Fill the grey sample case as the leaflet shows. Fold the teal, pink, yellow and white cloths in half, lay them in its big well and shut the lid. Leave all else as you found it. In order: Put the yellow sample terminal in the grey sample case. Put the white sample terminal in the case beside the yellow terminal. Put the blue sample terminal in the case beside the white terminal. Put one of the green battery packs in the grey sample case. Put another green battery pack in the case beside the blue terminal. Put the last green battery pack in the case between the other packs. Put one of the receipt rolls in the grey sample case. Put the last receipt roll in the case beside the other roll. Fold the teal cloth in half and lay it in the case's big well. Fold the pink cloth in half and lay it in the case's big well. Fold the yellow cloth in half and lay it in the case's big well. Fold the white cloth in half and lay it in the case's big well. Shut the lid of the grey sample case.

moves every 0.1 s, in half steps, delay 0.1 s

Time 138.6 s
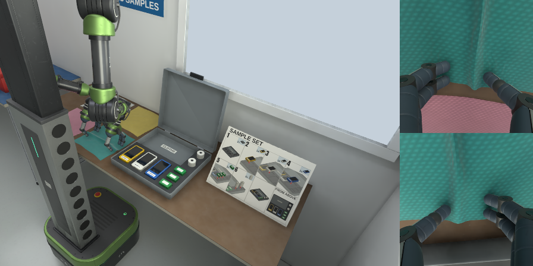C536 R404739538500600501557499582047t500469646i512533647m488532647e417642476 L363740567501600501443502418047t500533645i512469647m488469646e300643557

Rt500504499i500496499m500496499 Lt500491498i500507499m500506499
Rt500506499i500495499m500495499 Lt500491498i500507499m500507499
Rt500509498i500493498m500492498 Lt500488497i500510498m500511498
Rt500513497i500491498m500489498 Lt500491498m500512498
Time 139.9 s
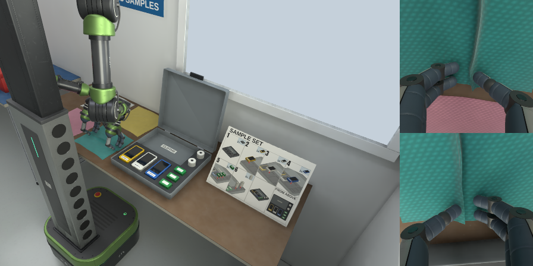C536 R404740537501600502557498582017t500484644i512518645m488518645e417642475 L363740567501600501443502418021t500518644i512482646m488479646e300643557

Rt500499501i500501501m500501501 Lt500491497i500508498m500510498
Rt500504499i500497499m500497499 Lt500490496i500509497m500512497
Rt500509497i500493498m500493498 Lt500487494i500511496m500515495
Rt500512495i500490497m500490497 Lt500491497m500511497
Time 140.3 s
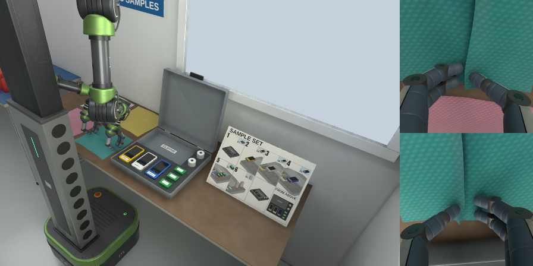C536 R404740537501600502557498582018t500483644i512518646m488518646e417642475 L362740567501600501443502418007t500511641i512488644m488485645e300643557

Rt500510496 Lt500496500i500504500m500505499
Rt500505499m500494499 Lt500499502i500502501m500501501
Rt500501501i500499500m500499500 Lt500501502i500501501m500498502
Rt500502500i500498500m500498500 Lt500502502
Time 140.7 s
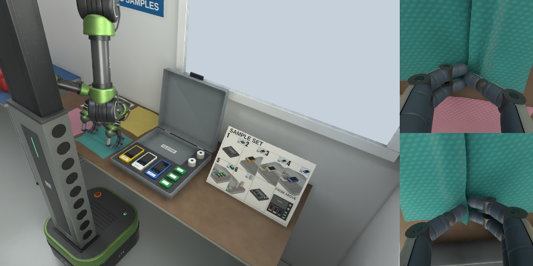C536 R404740537501600501557498582002t500492641i512511644m488510644e417642475 L362740566501600501443501418000t500505640i512493643m488494642e300643557

Rt500502500 Lt500503502i500499501m500497502
Rt500507497i500493498m500493498 Lt500499500i500502500m500500501
Rt500511495i500491496m500490496 Lt500497499i500503499m500502500
Rt500514493i500488495m500488495 Lt500491496i500508497m500506498
Rt500515492i500488495m500488495 Lt500487493i500512495m500510496
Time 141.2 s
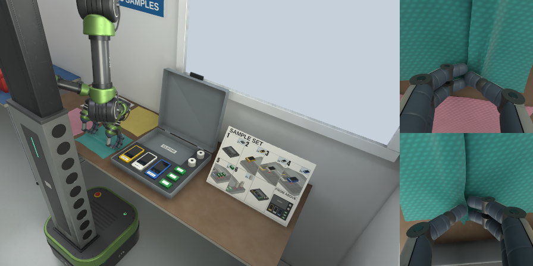C536 R404740537501600501557499582000t500492642i512509644m488509644e417642475 L362740566501600501443501418000t500506642i512494644m488495643e300643557

Rm500488495 Lt500487493m500510496
Li500511495m500510496
Lt500489494
hold
Lt500505505i500498503m500497504
hold
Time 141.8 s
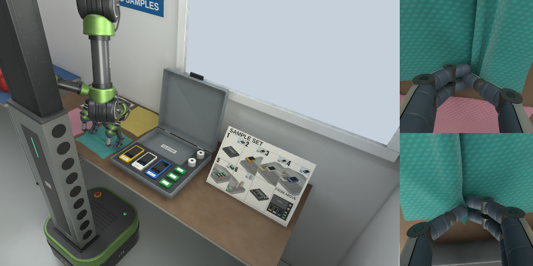C536 R404740537501600501557499582000t500493642i512508644m488509644e417642475 L362740566501600501443501418000t500502640i512497643m488497643e300643557

Lt500503504i500500502m500498503
Lt500500502i500503501m500500502
L500504500498500501500t500514502i500490500m500486502
L501506502497500502500t500516502i500489500m500483502
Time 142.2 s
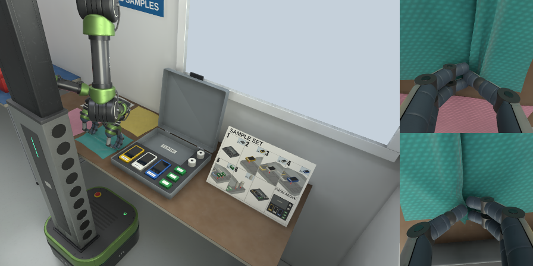C536 R404740537501600501557499582000t500493642i512508644m488509644e417642475 L362740566501600501443502418000t500504644i512495647m488497645e300643557

Lt500516502
Lt500519502i500489501m500482502
Lt500519502i500490501
Lt500518503i500490501m500488502
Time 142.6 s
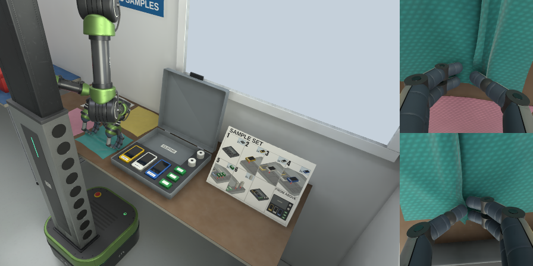C536 R404740537500600501557499582000t500493642i512508644m488509644e417642475 L363740567500600500443500418016t500516644i512485646m488482646e301643557

Lt500517501i500487500m500487501
Li500487501
Lt500513500i500486500m500485501
Lt500506500i500494501m500492501
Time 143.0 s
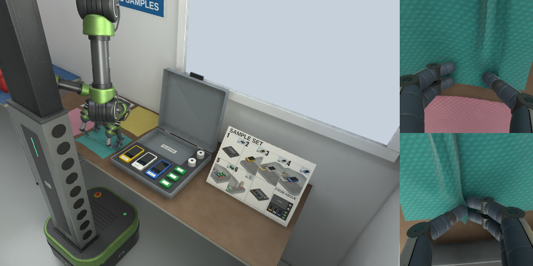C536 R404740537501600501557499582000t500493642i512508644m488509644e417642475 L362740566500600500443500418041t500533645i512475645m488475645e301643557

Lt500492499i500503500m500503500
Lt500482497i500513499m500511499
Lt500474493i500519496m500517496
hold
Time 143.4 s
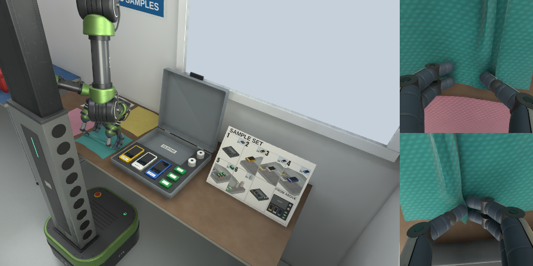C536 R404740537501600501557499582000t500493642i512508644m488509644e417642475 L363740567500600500443500418029t500524643i512477645m488479645e301643557

Lt500491497i500510497m500508498
Rm500488495 Lt500505503i500496502m500495502
Lt500517506i500485504m500485504
Lt500519506i500482504m500482504
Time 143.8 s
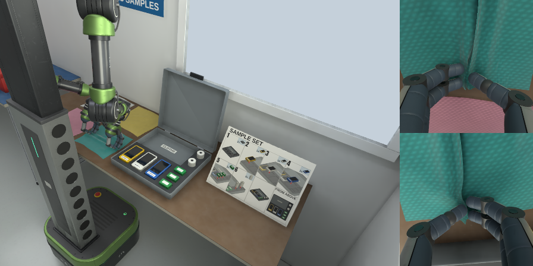C536 R404740537501600501557499582000t500493642i512508644m488509644e417642475 L362740567500600500443500418010t500514641i512487644m488487643e301643557

Li500484503m500484503
Lt500510502i500486502m500486503
Lt500508501i500488502m500488502
Lt500507501i500490502m500489502
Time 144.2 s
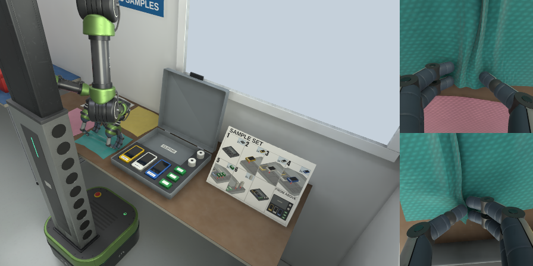C536 R404740537501600501557499582000t500493642i512508644m488509644e417642475 L362740566500600500443500418037t500528645i512474646m488475645e301643557

Li500491502m500489502
Lt500504501m500490502
hold
Lm500491502
Lt500501500i500496501m500495501
Lt500495499i500502500m500501500
Lt500493499i500504500m500503500
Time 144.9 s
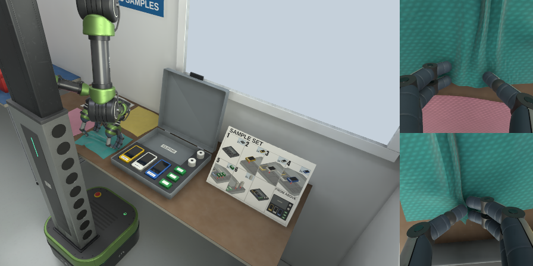C536 R404740537501600501557498582000t500493642i512508644m488509644e417642475 L362740566500600500443500418044t500532646i512471646m488471646e301643557

Lm500503500
L500506500498500501500i500503500m500503500
Li500503500
Li500502500
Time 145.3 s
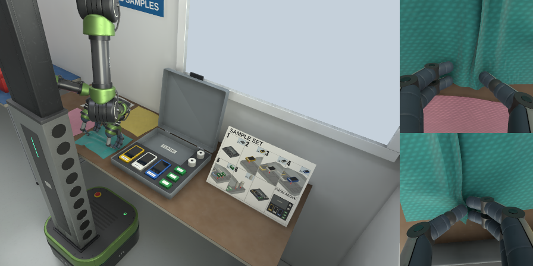C536 R404740537501600501557499582000t500493642i512508644m488509644e417642475 L363740567500600500443500418036t500526645i512474646m488474646e301643557

hold
Lt500501500i500501500m500501500
Li500499501m500499501
Lt500497499i500502500m500501500
Lt500492498i500505499m500504499
Lt500489498i500508499m500507499
Lt500488497i500510498m500510498
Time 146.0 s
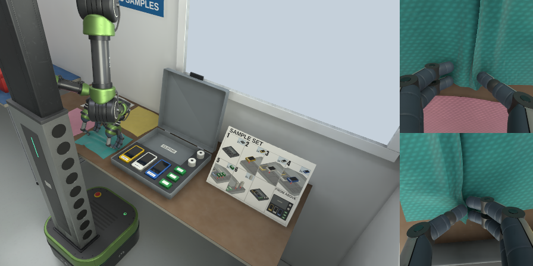C536 R404740537501600501557499582000t500493642i512508644m488509644e417642475 L363740567500600500443500418031t500522644i512474646m488475645e301643557

Lt500489497i500512498m500512498
Lt500492497i500513497m500510498
L496504498t500495499i500511498m500506499
Lt500500501i500506500m500502501
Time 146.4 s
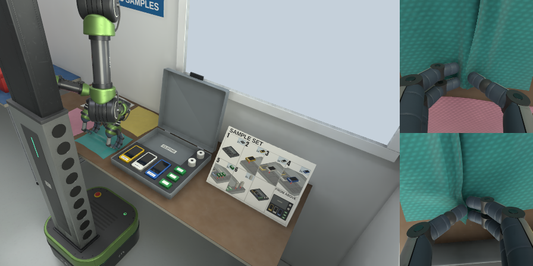C536 R404740537501600501557499582000t500493642i512508644m488509644e417642475 L363740567500600500443500418008t500510640i512484644m488486643e301643557

Lt500503502i500501501m500500501
Lt500504503i500499502m500499502
Lt500504502i500498501m500498501
Lt500507503i500496502m500496502
Li500496502m500496502
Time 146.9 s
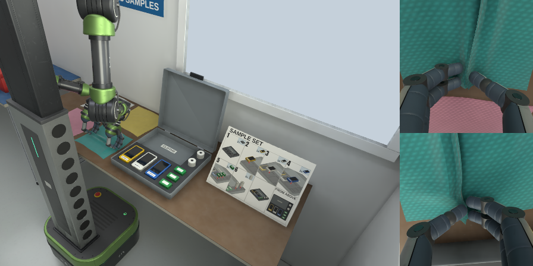C536 R404740537501600501557499582000t500493642i512508644m488509644e417642475 L363740567500600500443500418009t500513643i512487645m488486644e301643557

Lt500504502
Lt500501500i500498501m500498501
L500506500t500495499i500502500m500502500
Lt500491497i500506499m500506499
hold
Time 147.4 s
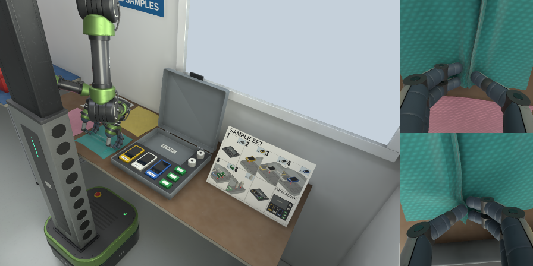C536 R404740537501600501557499582000t500493642i512508644m488509644e417642475 L363740567500600499443499418011t500514644i512486645m488486645e301643557

hold
Lt500499500i500503500m500502500
Lt500502502i500501501m500500501
Lt500503502i500500501m500498501
Lt500503502m500498501
Lt500503501i500500501
Lm500498501
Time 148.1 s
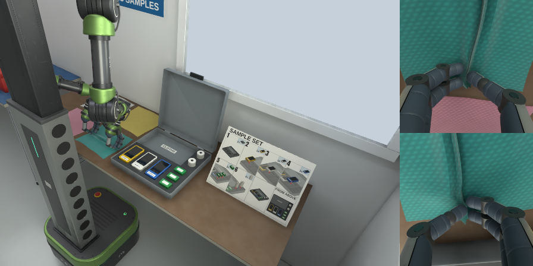C536 R404740537501600501557499582000t500493642i512508644m488509644e417642475 L363740567500600500443500418005t500510644i512488645m488489645e301643557

Lt500503501i500499501
Lt500503501
hold
Lt500499500i500502500m500501501
Lt500491496i500508498m500506498
Lt500484492i500514495m500512495
Lt500483491i500515494m500514494
Li500515494
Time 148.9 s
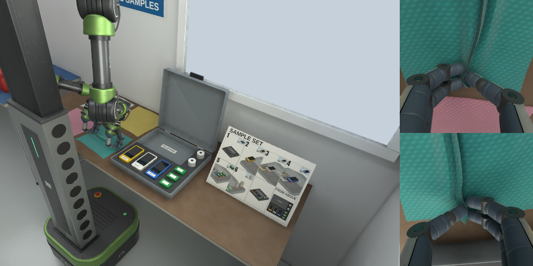C536 R404740537501600501557499582000t500493642i512508644m488509644e417642475 L363740567500600500443500418000t500505642i512490644m488491644e301643557

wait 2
R500496500 L495496496500500500500
R500490500 L495488496502500499500
R500482500 L498480497503500498500m500512495
R500476500502500499500m500488495 L499474498
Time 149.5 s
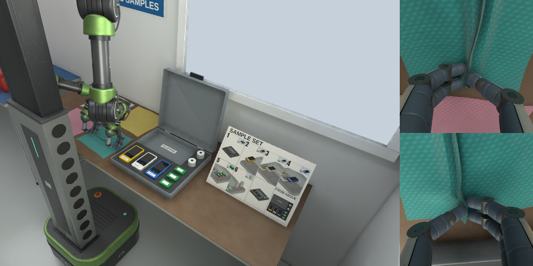C536 R404739537501600502557498582000t500493642i512508644m488509644e417642475 L362740567500600500443500418000t500505642i512492644m488492644e300643557

R499468498503500498500t500515492 L499468498503500498500m500512495
R499464498 L499464498503500498500
R500464500505500497500 L499464498505500497500
R500470500 L499470498505500497500
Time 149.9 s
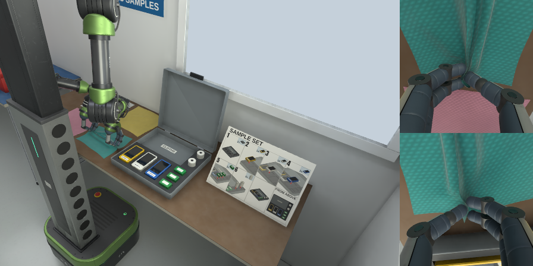C536 R404734537502600503557497582000t500493642i512508644m488508644e418641472 L362734566502600502443503418000t500505642i512492644m488492644e297642557

R499480498503500498500 L500480500
hold
hold
hold
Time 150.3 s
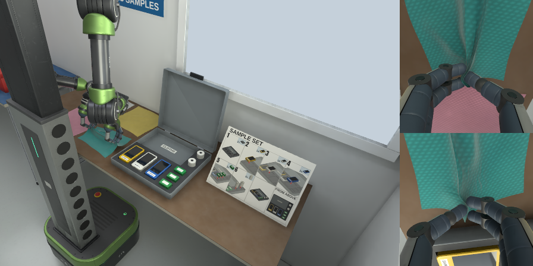C536 R404730537503600505557494582000t500493642i512508644m488508644e418640470 L362730566503600504443505418000t500505642i512492644m488492644e294641556

hold
hold
R500502500
hold
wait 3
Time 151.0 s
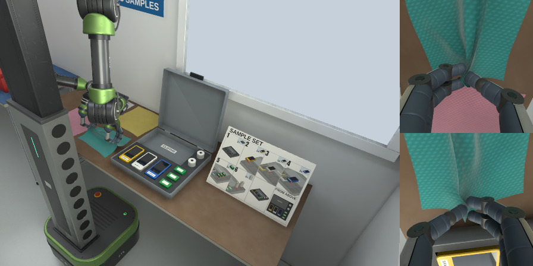C536 R404730537503600505557494582000t500493642i512508644m488508644e418640470 L362730566503600504443505418000t500505642i512492644m488492644e294641556

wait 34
R500498500 L500496500
R500486500503500498500 L500484500503500498500
R500468500506500494500 L498468501507500496500
R502446499510500491500 L498446501512500492500
R504428502517500489500 L501430504517500489500
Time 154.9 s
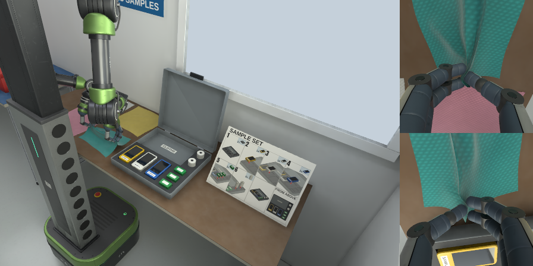C536 R404727537505600507557492582000t500493642i512508644m488508644e419639468 L362727567505600506444508418000t500505642i512492644m488492644e293640556

R509420506520500487500 L504420507520500487500
R513418513523500484500 L512418511523500484500
R523422520525500483500 L524422518525500483500
R535430527525498483500 L534430525525500483500
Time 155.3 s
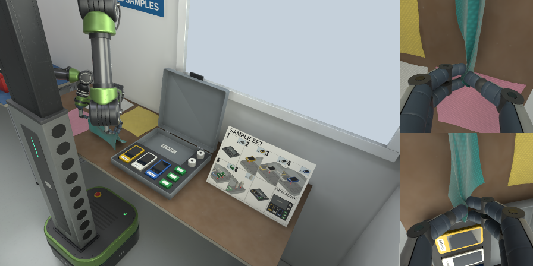C536 R406714539513597519555477580000t500493642i512508644m488508644e423636461 L364714568513597518445522420000t500505642i512492644m488492644e284637558

R548442532522498483500 L548444532523500484500
R560456535520500484500 L560456535522500485500
R569468531515500487500 L570466532517498489500
R577476528513500491500 L576474526513498491500
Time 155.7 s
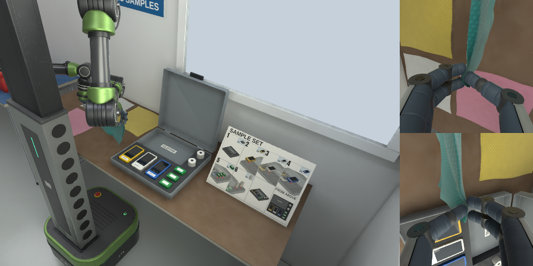C536 R415704545521592531552462576000t500493642i512509644m488509645e422633456 L372704574521593531448538424000t500505642i512492644m488492644e284637561

R581480523510500493500 L581480523510500493500
R582484522508500494500 L583484519508500494500
R583486516507500493500 L583486516508500494500
R585490515507500493500 L584490513507500496500
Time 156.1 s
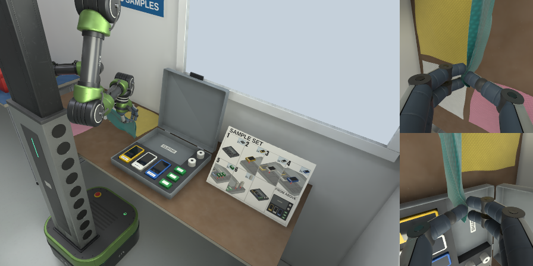C536 R429700549524590537551456574000t500493642i512509644m488509645e408634457 L386700578525590537450544426000t500505642i512492644m488492644e294641562

R586492510507500493500 L586492510507500493500
R587494507507500493500 L585494505507500493500
R587496500506500494500 L587498500
R587498497 L586498495503500498500
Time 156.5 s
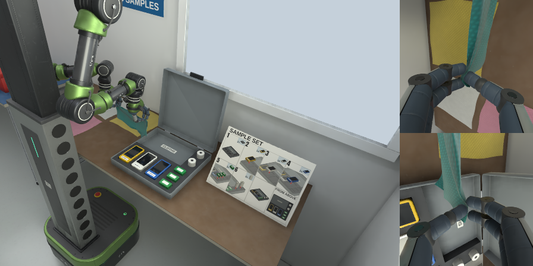C536 R444699551527587541549451572000t500493642i512509644m488509645e396636465 L401699580528587541451549428000t500505642i512492644m488492644e307645564

R586500492 L586500492
R585500491 L585500491
R585502486502500499500 L585500486
R585502483 L584500485502500499500
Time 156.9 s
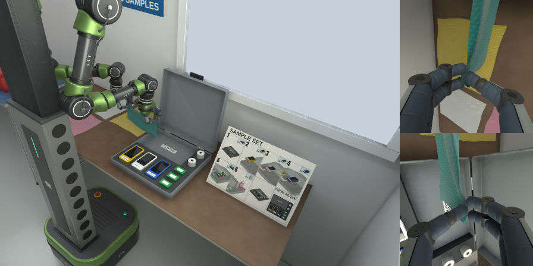C536 R459699550528586542548449572000t500493642i512509644m488509645e390639477 L416699579528586542452550428000t500505642i512492644m488492644e321646565

R586500481 L584500482
R585500479 L583500480
R584500477 L584500477
R581502477 L581500477
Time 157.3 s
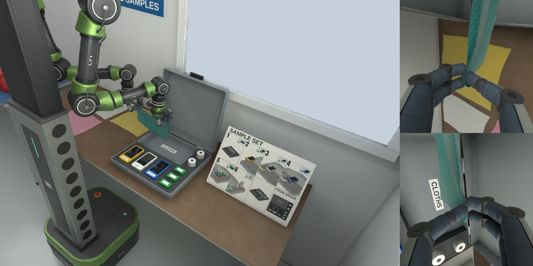C536 R474699547528586543548449571000t500493642i512509644m488509645e393642488 L431699576528586543452551429000t500505642i512492644m488492644e336646565

R580502475 L583502476
R580504475 L581504474499500498500
R581510474 L579510474
R579514474 L576514473
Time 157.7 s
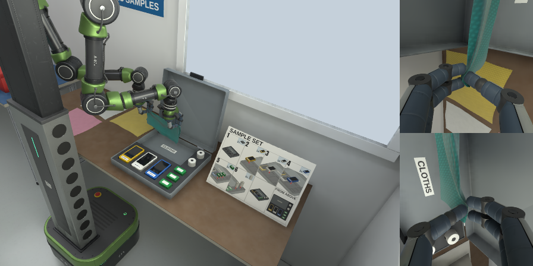C536 R488700543528586543548449571000t500493642i512509644m488509645e400645497 L446700572528586543452551429000t500505642i512492644m488492644e351643564

R571518474 L569516473
R561516476497502499500 L561516476497500499500
R547514480 L545514481
R532510486 L532510486
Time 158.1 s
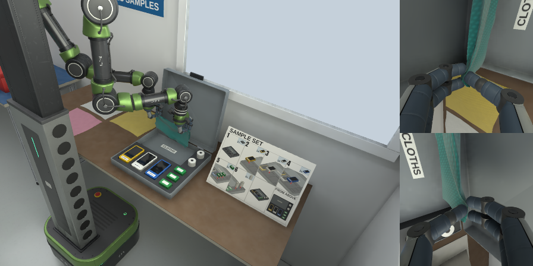C536 R501704538528586543548449571000t500493642i512509644m488509645e410646502 L458704567528586542452551428000t500505642i512492644m488492644e364638562

R516506492 L516506492
hold
hold
hold
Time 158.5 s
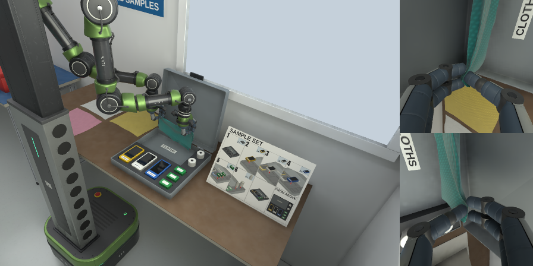C536 R504705537528586542548450572000t500493642i512509644m488509645e414646503 L462705566528586542452550428000t500505642i512492644m488492644e369635562

hold
hold
R497498499 L497498499
R497496499 L496498498
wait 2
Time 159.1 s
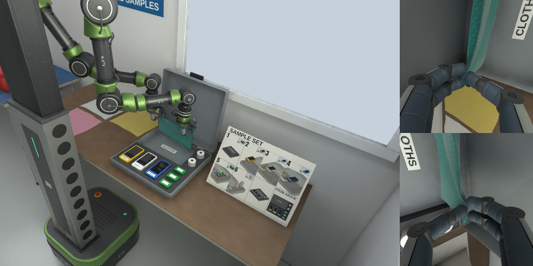C536 R504705537528586542548450571000t500493642i512509644m488509645e414646503 L462705566528586541452550428000t500505642i512492644m488492644e369635562

hold
hold
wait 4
R498506504498500501500 L501506504498500501500
R501516509497498502500 L503516508497500502500
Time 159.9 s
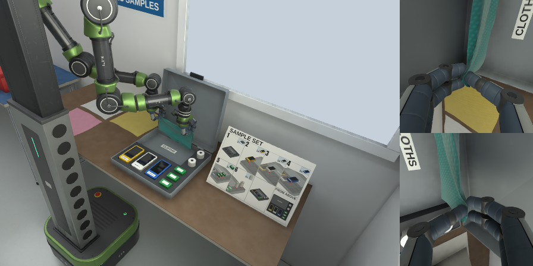C536 R504705537528586542548450572000t500493642i512509644m488509645e414646503 L462705566528586541452550428000t500505642i512492644m488492644e369635562

R505526511495498503500 L506526513495500503500
R506534513495500503500 L506534513495500503500
R506536508 L504538509495500503500
R499538503495500503500 L499538503495500503500
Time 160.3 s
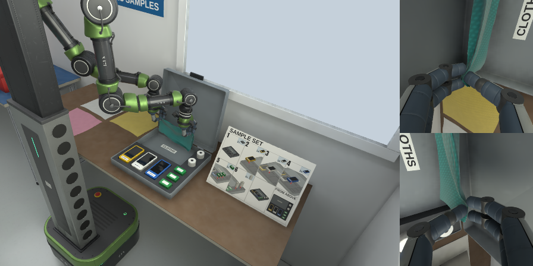C536 R505709539526588540549452573000t500493642i512509644m488509645e417646504 L463709567527588539451548427000t500505642i512492644m488492644e372633563

R493532493493500504500 L491532494493500504500
R487526485492500506500 L486528483492500506500
R482524476491500504500 L482524476492500506500
R478524471489500505500 L478524471490502507500
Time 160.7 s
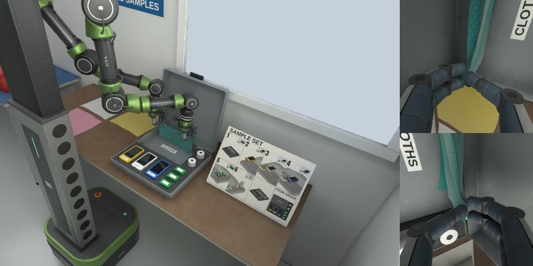C536 R505715538524590537550456575000t500493642i512508644m488509645e418646504 L462715567524590536450543425000t500505642i512492644m488492644e375632563

R473528467488500508500 L475526466487500506500
R474530465487500509500 L474530465486500507500
R474532465487500509500 L474534465487500509500
R474536465487500509500 L475536466487500509500
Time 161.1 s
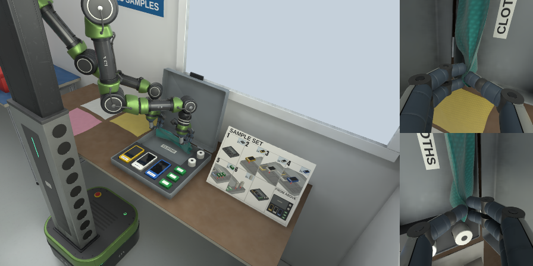C536 R501720533520593531552463577000t500493642i512508644m488509645e417646504 L459720561520593530448536422000t500505642i512492644m488492644e375631562

R475536466487500509500 L475536466487500509500m500512495
R475538466488500508500 L475538466488500508500
R476536468490500507500t500515492 L474536469488500508500
R477536470489500505500 L475536471490500507500
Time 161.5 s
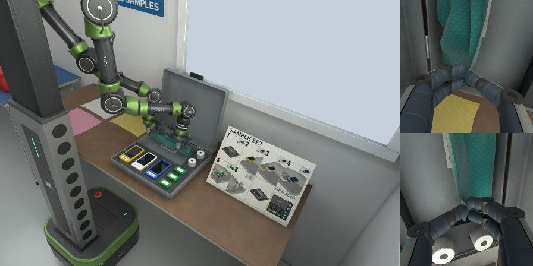C536 R497727527515596524553472580000t500493642i512508644m488509645e417646504 L455727555515596523447528420000t500505642i512492644m488492644e378629562

R478534471491500504500 L478534471491500504500
R479532473492500503500 L479534473493500504500
R482528476495500503500 L483528475494500502500
R485522481495500503500 L485520481495500503500
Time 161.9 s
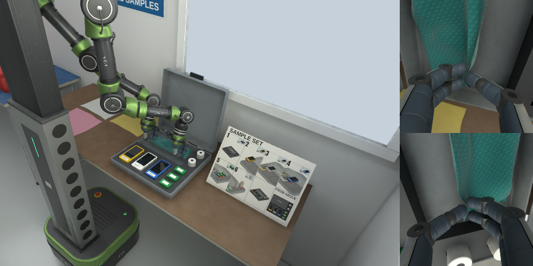C536 R494733521513598518554478581000t500493642i512508644m488509645e417646504 L451733550512598518446521419000t500505642i512492644m488492644e383625560

R489512488 L487512487
R494504494
R496500498
hold
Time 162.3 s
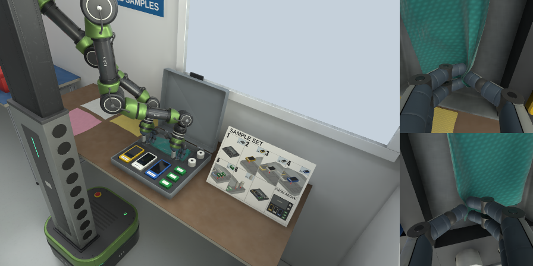C536 R492736519511598516554480582000t500493642i512508644m488509645e417646504 L450736548510598516446519418000t500505642i512492644m488492644e389620559

hold
hold
hold
Rt500509496i500494498m500493497 Lt500492496i500507497m500507497
Rt500496501i500503501m500503500 L498498501t500505501i500497500m500496500
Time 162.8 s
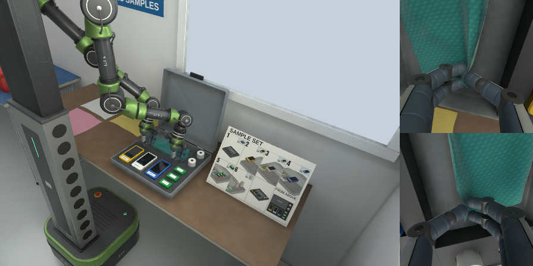C536 R492736519511598516554480582000t500493642i512508644m488509645e417646504 L449736548510598516446519418000t500505642i512492644m488492644e389620559

Rt500488503i500510502m500510502 Lt500514503i500490502m500489502
R498498501t500486503i500512502m500512502 Lt500516503i500489502m500488502
Rt500489503i500509502m500509502 Lt500512503i500491502m500491502
Rt500496501i500504501m500504501 Lt500505501i500496501m500496501
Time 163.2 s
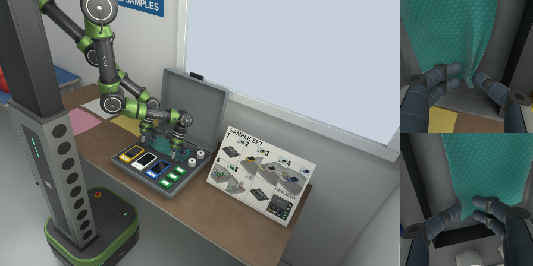C536 R492736519511598516554480582019t500482645i512517646m488517646e417646504 L449736548510598516446519418019t500519645i512483646m488482646e390619559

hold
Lt500499500e493508500
R496492498 L498492497
R495484496t500499500 L495484496t500500501
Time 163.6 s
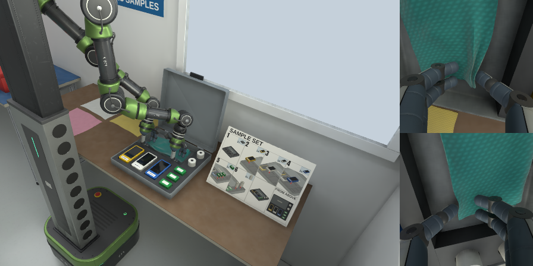C536 R492736519511598516554480582023t500479645i512519647m488520647e417646504 L450736548510598516446519418024t500521645i512481647m488480647e391619559

R493476493 L493476493t500501500
R491472490i500502500m500501500 L487472492i500498500m500499500
R488468486502500499500t500499500 L487468487502500499500
R487466485503500498500t500497500i500503500m500503500 L486466486503500498500t500503500i500497500m500497500
